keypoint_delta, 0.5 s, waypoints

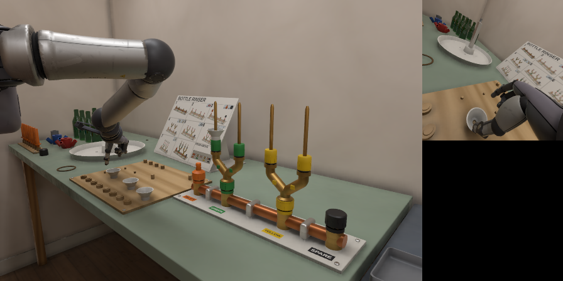R -335 248 934, -28 94 22, 30 -13 94, 39, tips 13 4 104, 13 74 105, 5 37 62, -8 34 56. Base. Camera 318, 0 20 98, 100 1 0

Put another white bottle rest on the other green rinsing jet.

R496519502502498504497500496t500500500i500500500m500500500r500500500 B500500500
